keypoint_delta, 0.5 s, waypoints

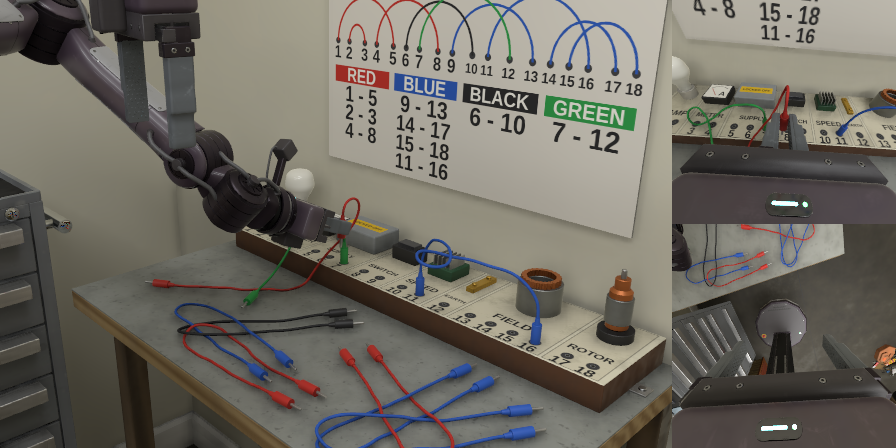R -156 133 634, 0 100 0, 52 0 -85, 110. L 5 385 1055, 66 40 63, 69 2 -73, 12. Base. Camera 512, 0 34 94, 100 0 0

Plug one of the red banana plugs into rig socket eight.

R500500500500500500500500500 L530538515496491510512492493 B500500500
